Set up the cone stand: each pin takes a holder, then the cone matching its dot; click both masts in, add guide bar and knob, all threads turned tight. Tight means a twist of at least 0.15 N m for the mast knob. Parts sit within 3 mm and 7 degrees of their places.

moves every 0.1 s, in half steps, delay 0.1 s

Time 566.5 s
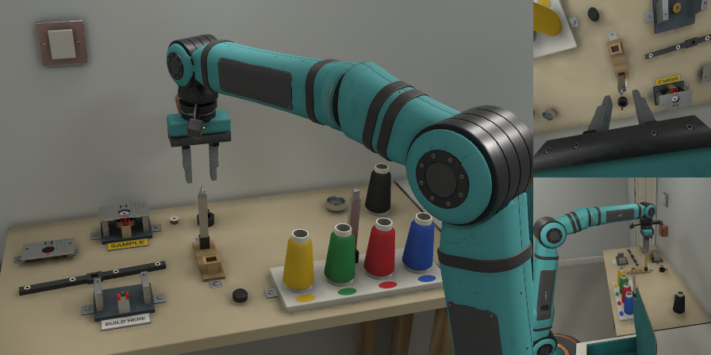C528 R472649514500600500403500474036

R503594500
R501596498
R501580498
R501548498
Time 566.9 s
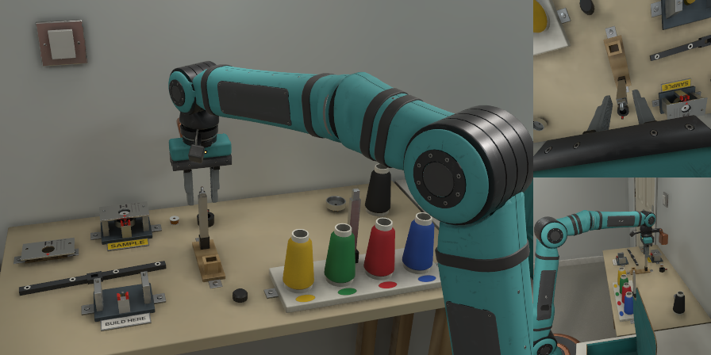C528 R472663514500600500403500474036

hold
hold
R504500498500500500464
hold
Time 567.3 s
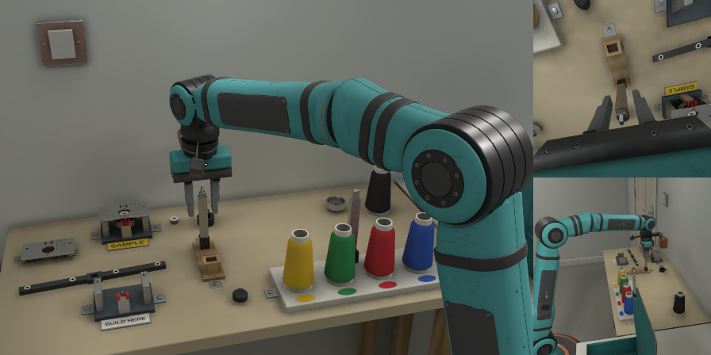C528 R472666514500600500403500474028

R501498498
R501498498
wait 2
R501482498
R503462500
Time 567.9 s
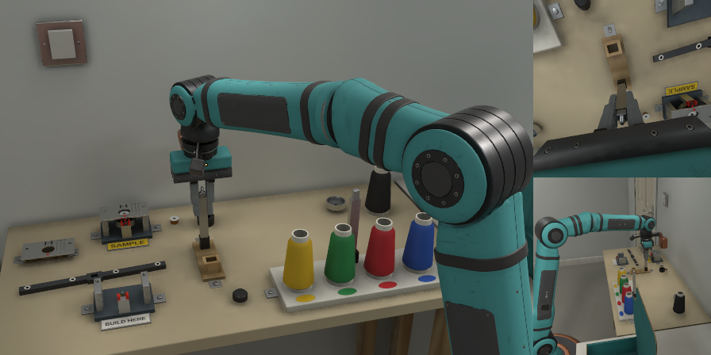C528 R472666514500600500403500474015

R510428497
R521400496
R547384491
R572382485
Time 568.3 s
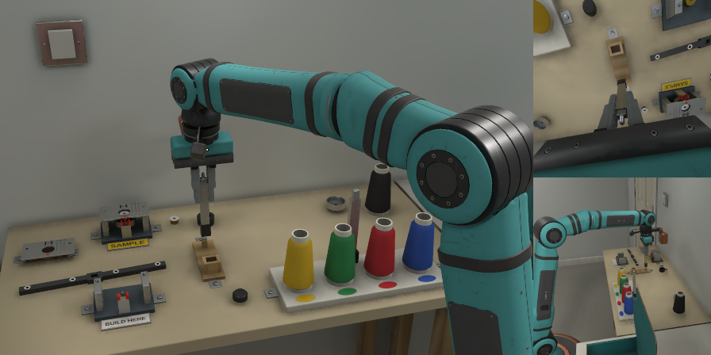C528 R475654514500600500403500474015

R595390482
R610398479
R618408478
R624414477
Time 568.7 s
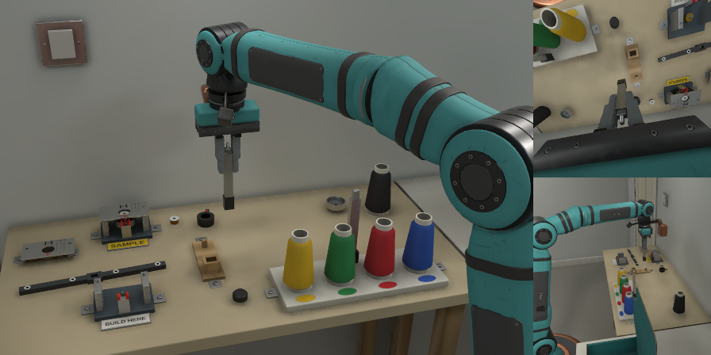C528 R490638511500600500403500474015

R627418477
R628422475
R631428475
R634432475
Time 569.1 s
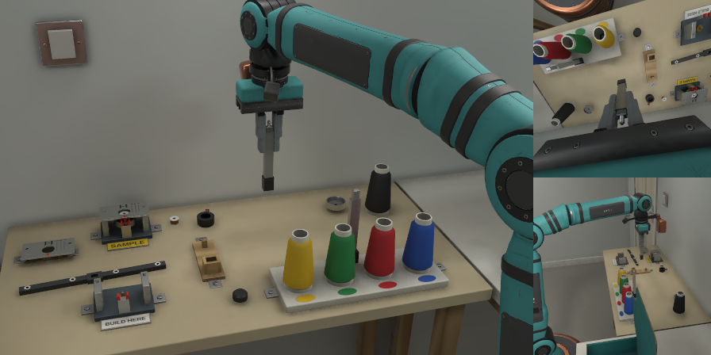C528 R509626507500600500403500474015

R635438473
R638446473
R641460472
R636476474
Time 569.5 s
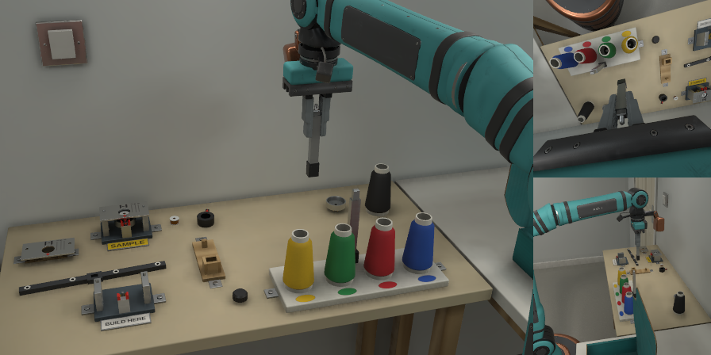C528 R530617503499600500403499474015

R607506479
R573528484
R537538491
R516532495
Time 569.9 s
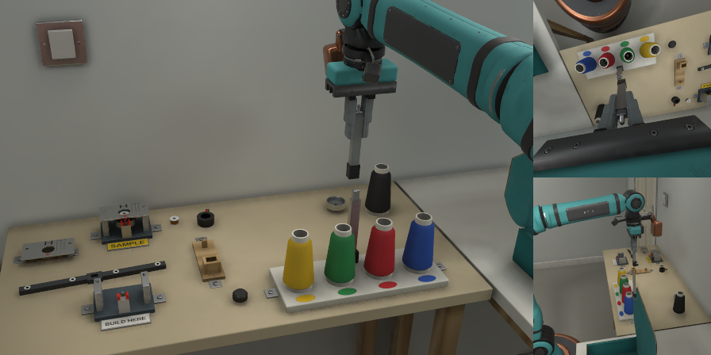C528 R544620501500600500403500474015

hold
hold
hold
R501498498
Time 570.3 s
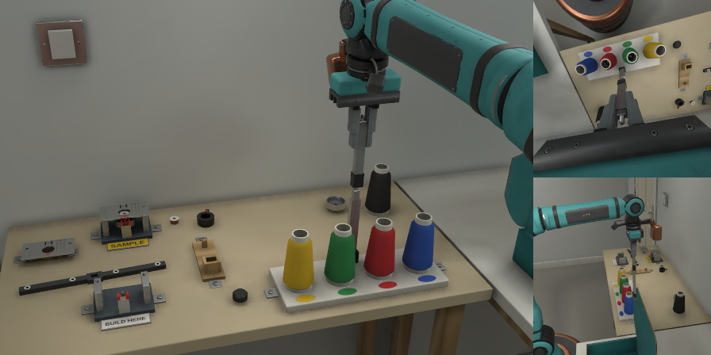C528 R545622501500600500403500474015

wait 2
R500504497
R500510497
R500516497
R500518497
R501522498
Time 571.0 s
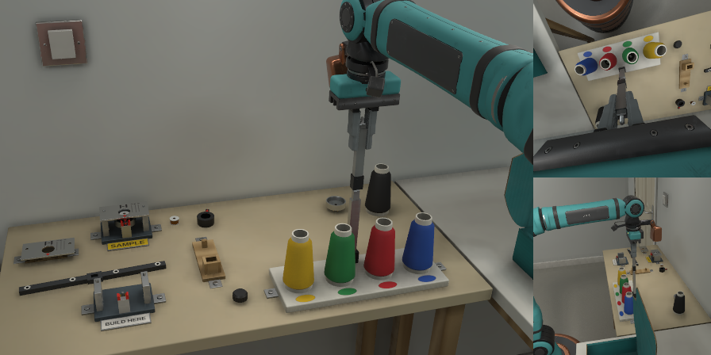C528 R545624501500600500403500474015

R502524497
R501524498
R501520498
R500518497
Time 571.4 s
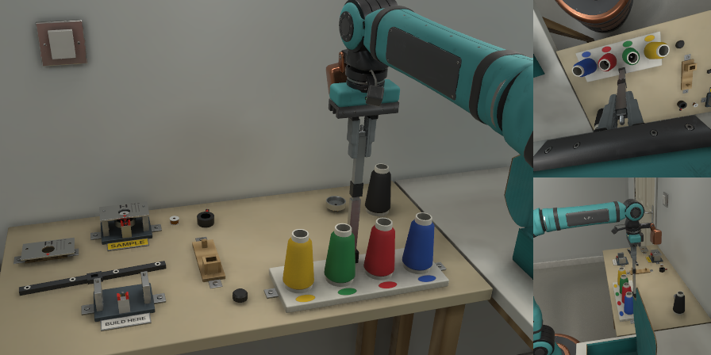C528 R545628501500600500403500474015

R500518497
R500520497
R501524498
hold
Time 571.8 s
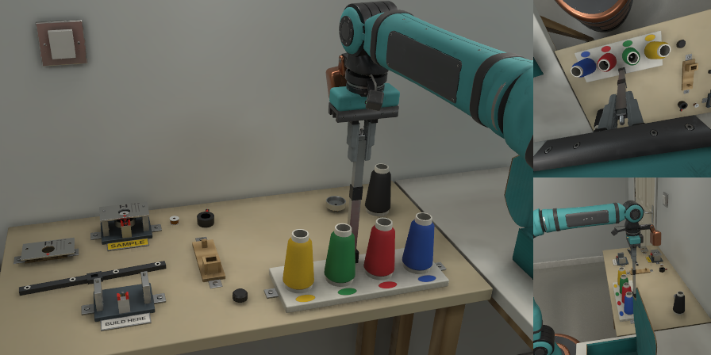C528 R545629500500600501403500474015

hold
hold
R501512498
R501504498
R501498498
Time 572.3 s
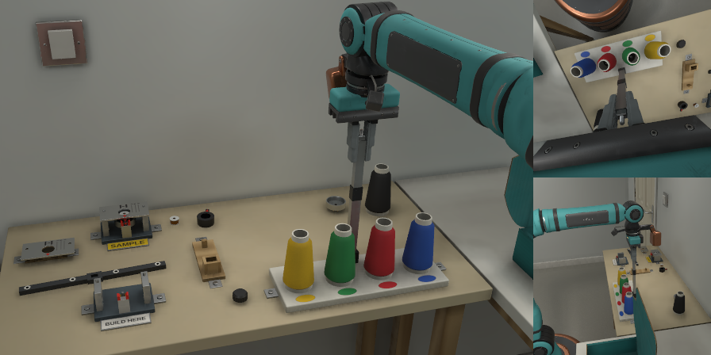C528 R545629501500600500403500474015

R501494498
R501492498
hold
hold
hold
R501498498
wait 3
R501498498500500500521
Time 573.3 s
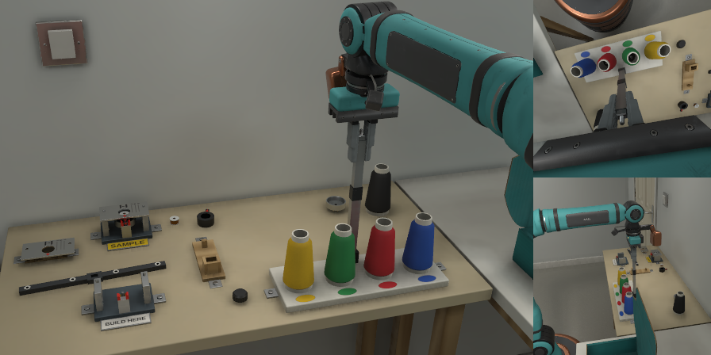C528 R545629501500600500403500474015

hold
hold
hold
R500490497
R500472497
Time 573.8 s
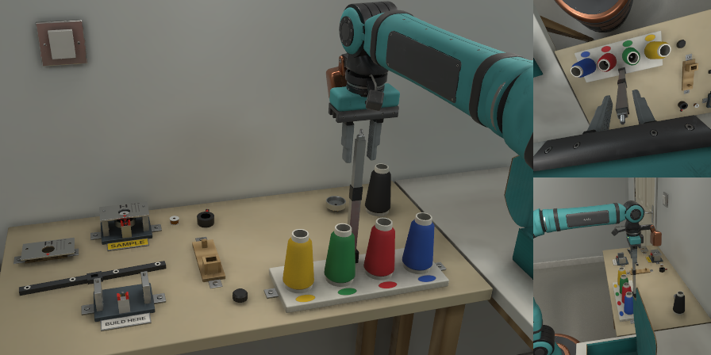C528 R545629501500600500403500474036

R500444497
R501406498
R492382497500502500500
R469380494500508500500
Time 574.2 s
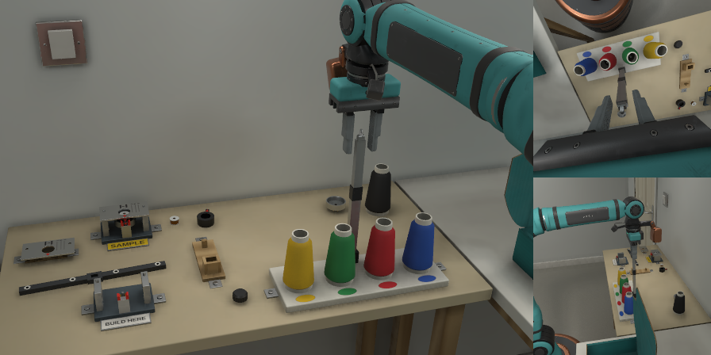C528 R545623501500600500403500474036

R436406491500516500500
R400454488500524500500
R373498485498532499500
R359532482498538499500
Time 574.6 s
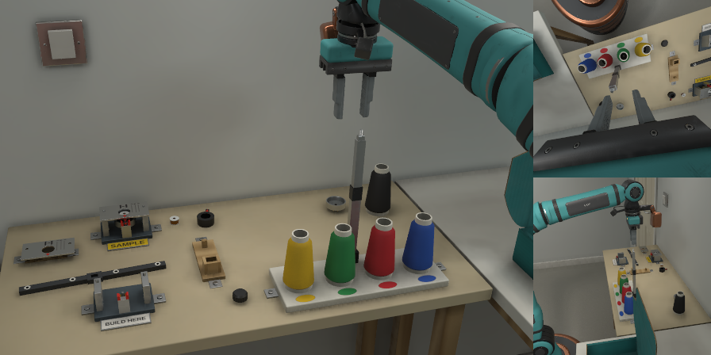C528 R535607500500600500402500482036

R354548483500542500500
R355558481502544501500
R357564482502548501500
R359568482500550503500
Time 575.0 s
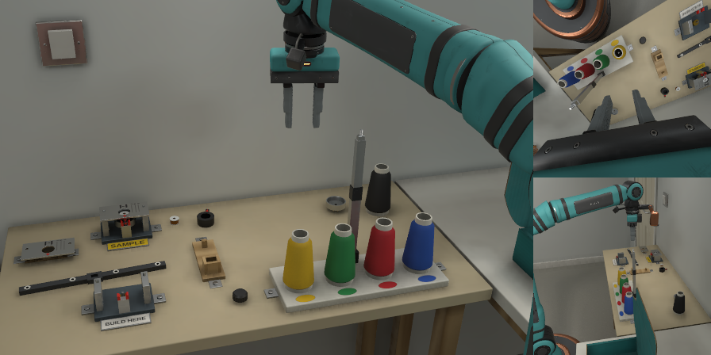C528 R513614498501600500400501504036

R359570482499552502500
R361572483499552502500
R364572483500554500500
R365574484502554501500
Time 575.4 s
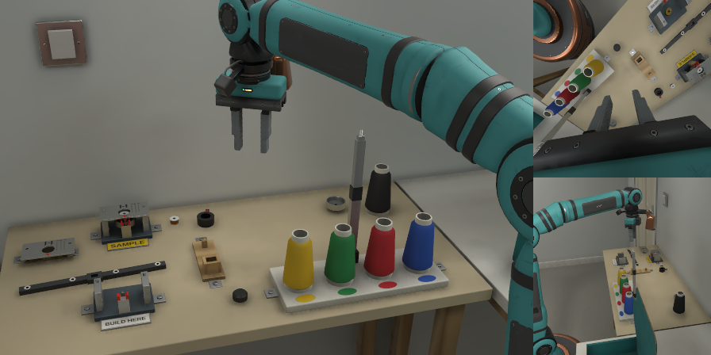C528 R491626496500600500405501531036

R368574484502554501500
R368576484500554503500
R368580484499554502500
R370582485499554502500
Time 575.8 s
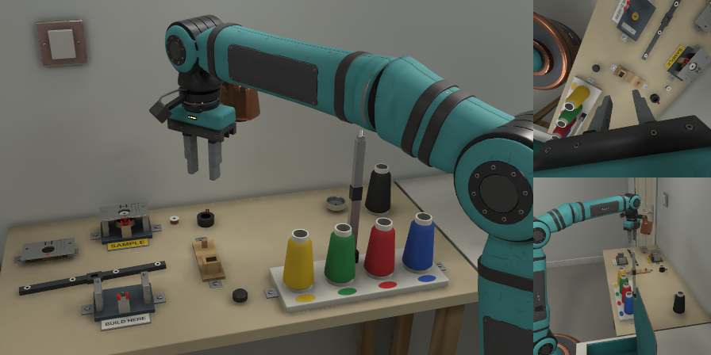C528 R473636494500600500416500554036

R370584485500552500500
R373586485500552500500
R373588485502548501500
R375592484502546501500
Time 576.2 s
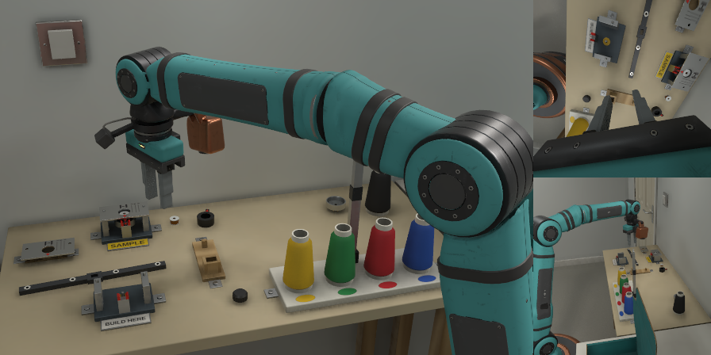C528 R453649492501600500434500575036

R380596485502544501500
R384600486499542502500
R397602489499536502500
R421598491499528502500
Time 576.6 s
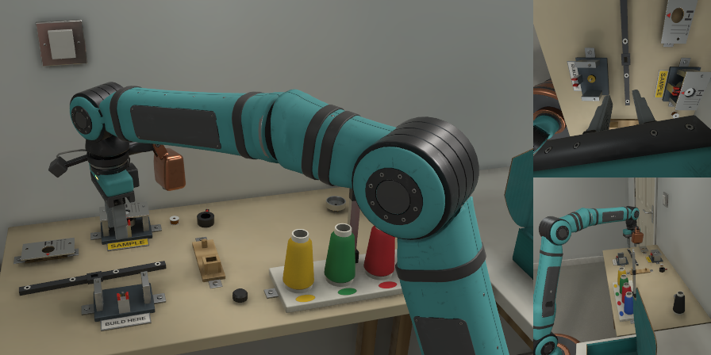C528 R431666489501600500457500590036

R449584494500520500500
R474562495
R490538497
R498518499
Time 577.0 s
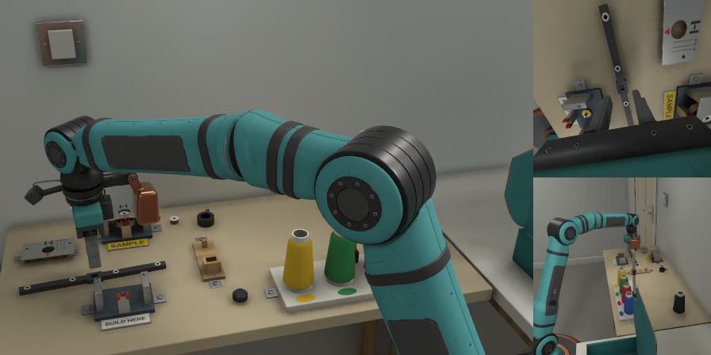C528 R423679488501600500467500594036

hold
hold
hold
hold
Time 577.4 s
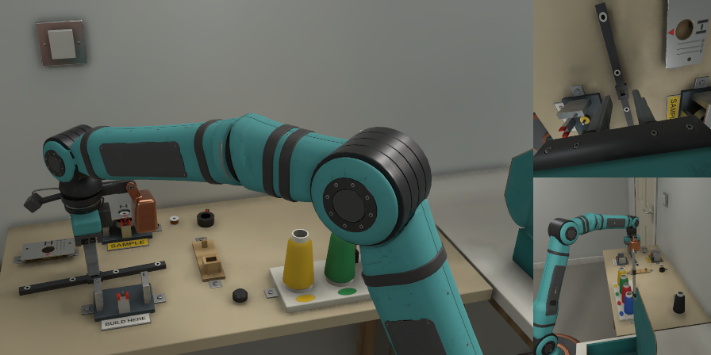C528 R422681488501600500467500594036

R503510500
R503524500
R503536500
R503538500
R503528500
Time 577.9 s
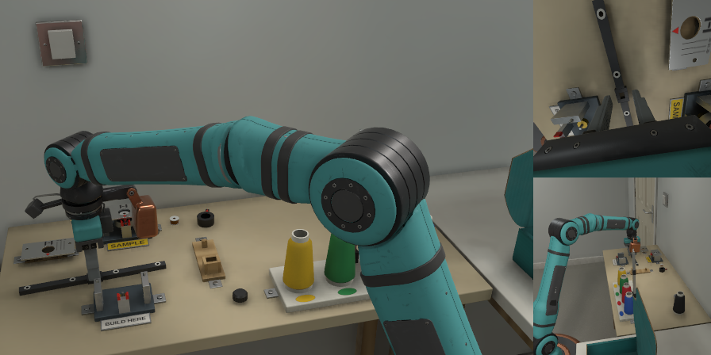C528 R422685488501600500467500594036

R503516500
hold
R503500500500500503477
hold
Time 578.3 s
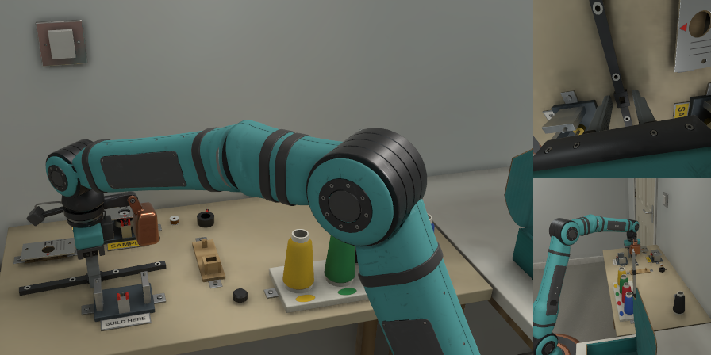C528 R422688489501600500467500594036

hold
R501496498500500500500
hold
R501496498500500500491
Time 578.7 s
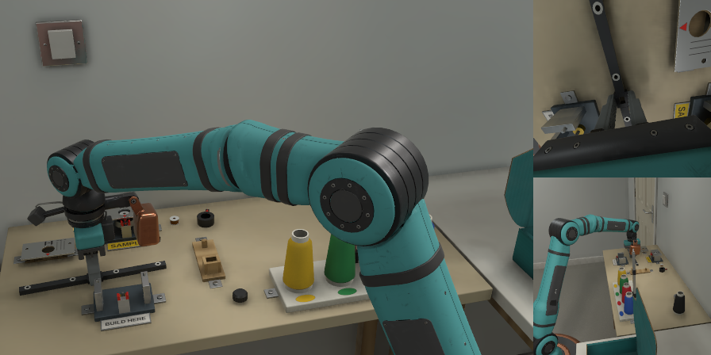C528 R422688488500600500467500594021

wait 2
R504480501
R508460503
R527428514
R552406528500502500500
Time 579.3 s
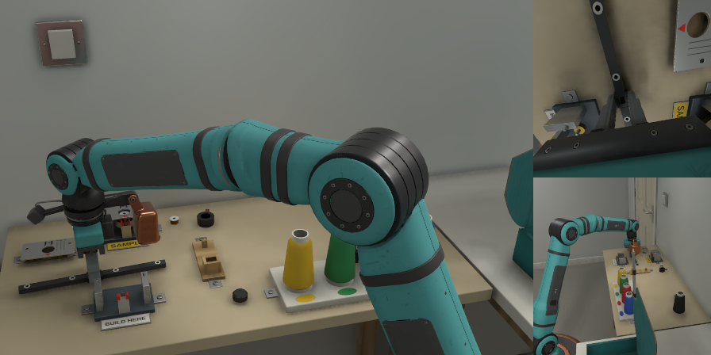C528 R423685489500600500467500594021

R578392540
R596390546
R607394548500502500500
R614396546
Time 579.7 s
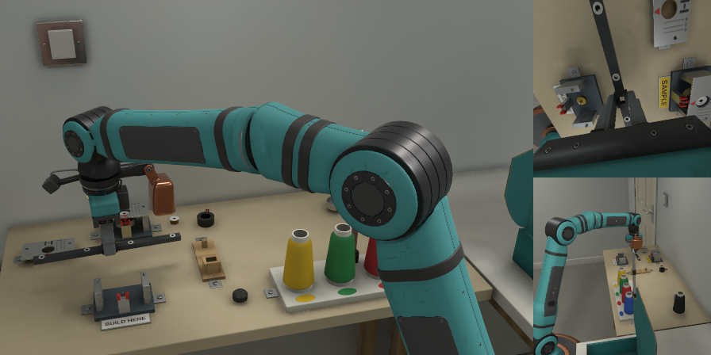C528 R434670495500600500468500595021

R619400542500502500500
R623402537
R625406534500502500500
R627408533
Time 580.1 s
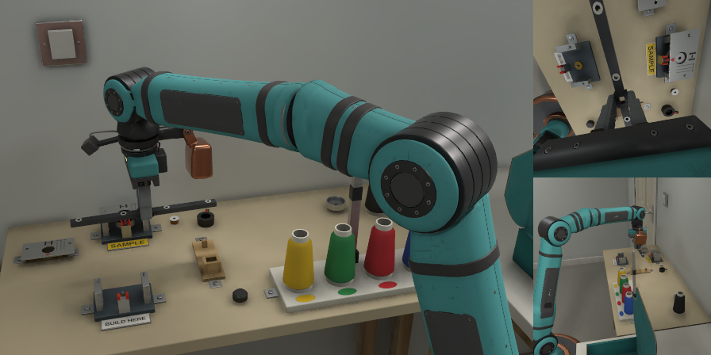C528 R452655501500600500469500595021

R629408529501504498500
R632410526
R634412520
R636414517500502500500
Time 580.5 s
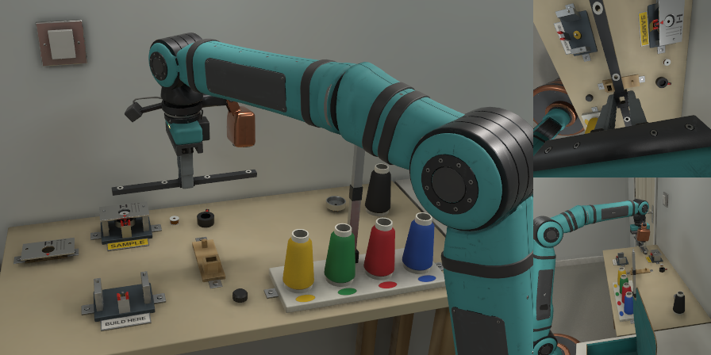C528 R471641506500600500470500595021

R637416513500502500500
R637416510
R636418504
R638420501501502498500
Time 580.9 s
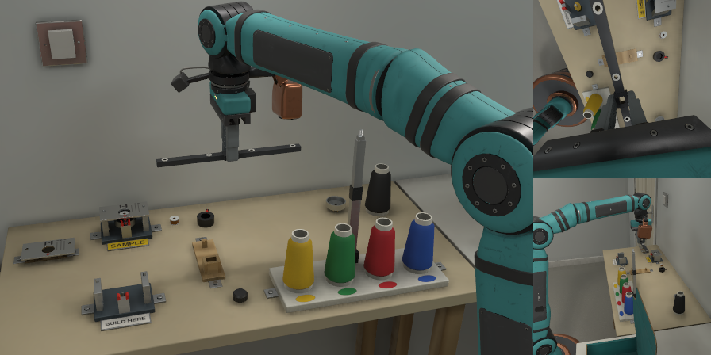C528 R492628508499600500471500596021

R641424495501504498500
R641426491
R643430485
R644434481498502499500
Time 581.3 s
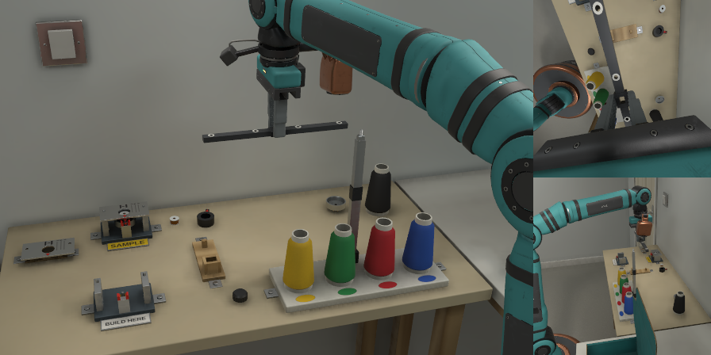C528 R513617507500600500472500596021

R645442473
R641454468
R621480468
R593506471501502498500
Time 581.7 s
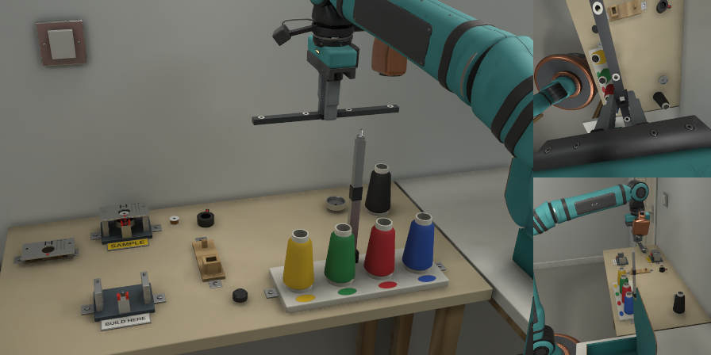C528 R535608503499600500473500596021

R558522481
R529526489
R512516494
hold
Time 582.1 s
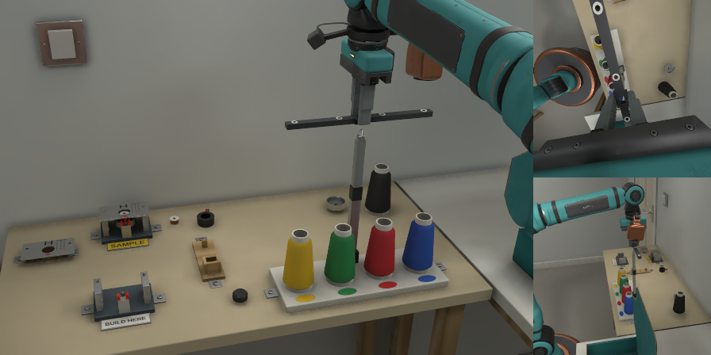C528 R544611501500600500474500597021

hold
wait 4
R498498499
hold
hold
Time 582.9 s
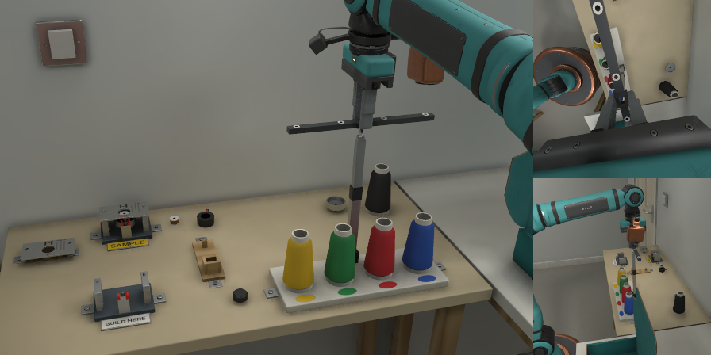C528 R545612501500600500474500597021

R500504497
R501510496
R501520496
R500524497
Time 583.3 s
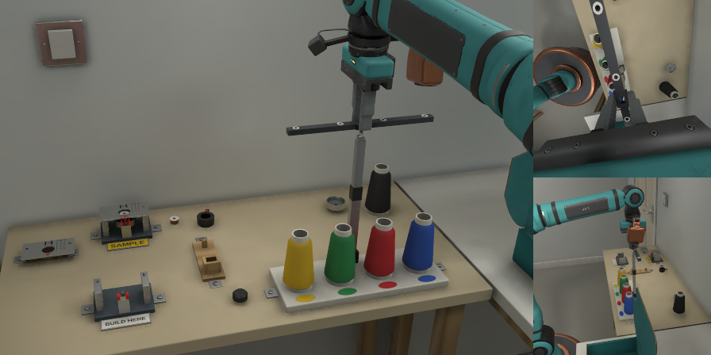C528 R544614500500600500474500597021

R500526497
R500522497
R501518498
R501514498
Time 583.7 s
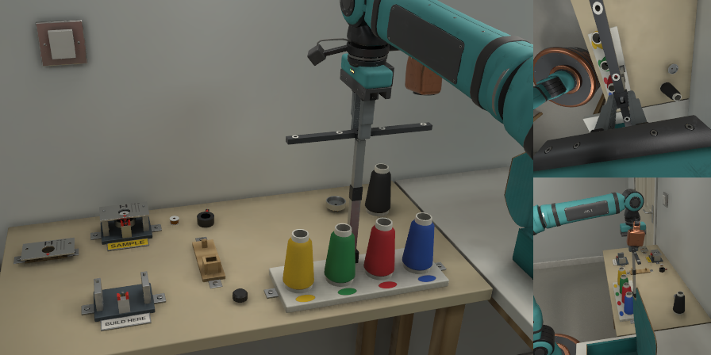C528 R544618500500600500474500597021

hold
hold
R500500497
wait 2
R501500498500500500517
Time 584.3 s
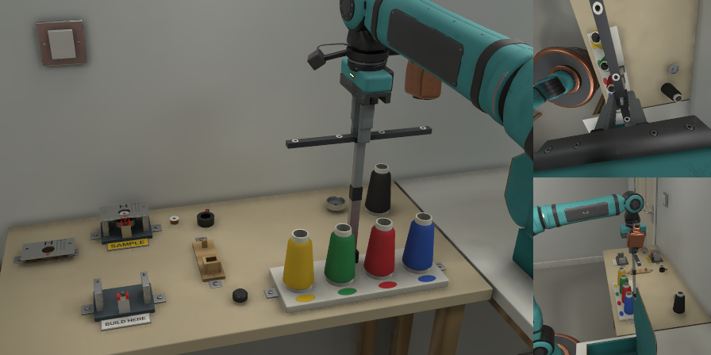C528 R544619500500600500474500597021

hold
hold
hold
R500488497500500500504
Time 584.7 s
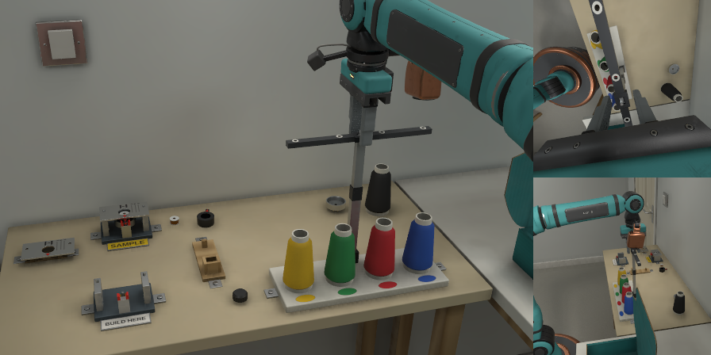C528 R544619501500600500474500597038

R500472497
R492444494500492500500
R481414488500480500500
R456400476500460500500
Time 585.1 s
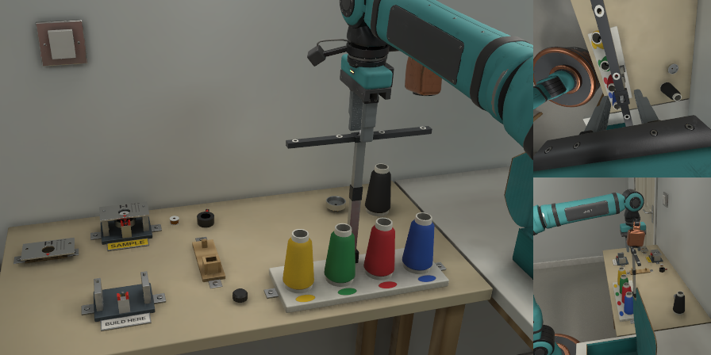C528 R544615500500600500472500596042

R425404459500442500500
R395428446500428500500
R379456437499416502500
R374488435499410502500
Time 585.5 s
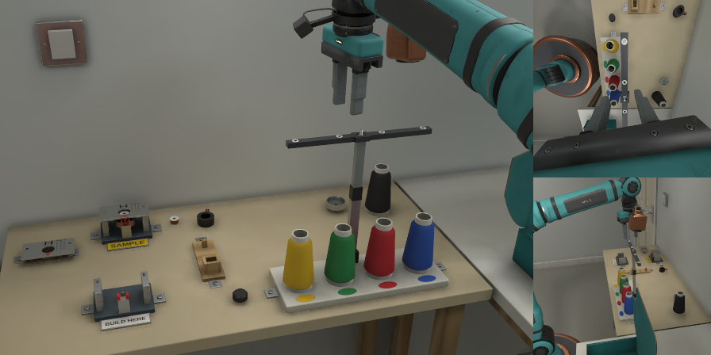C528 R533601495501600500446500584042

R378516435499408502500
R387542440499406502500
R399564447499406502500
R412580454499406502500
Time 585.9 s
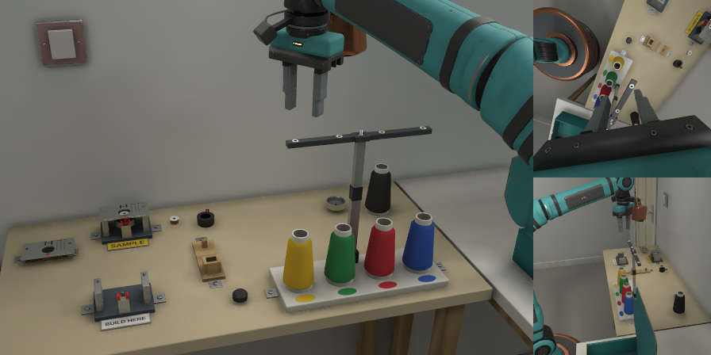C528 R516602487501600500416501554042

R424592461499406502500
R436602465499406502500
R445608470500406503500
R452614473500406503500
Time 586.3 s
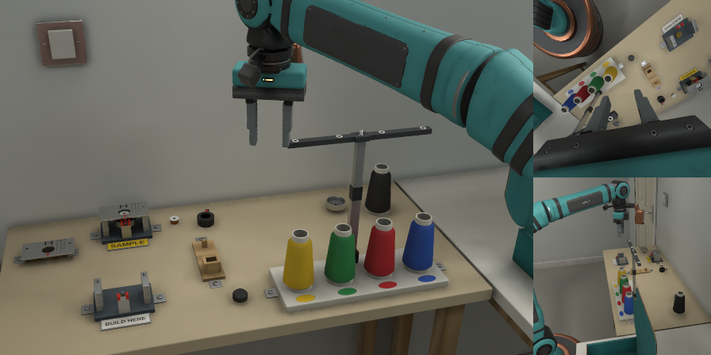C528 R503615481501600500400501507042

R460618477500406503500
R466622481499406502500
R472628484499406502500
R475634486499406502500
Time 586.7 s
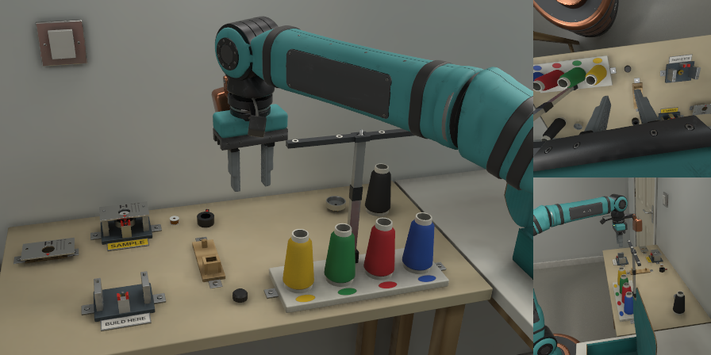C528 R496635477501600500412500452042

R481640488499408502500
R487646490502410501500
R491648493502416501500
R495640494502428501500
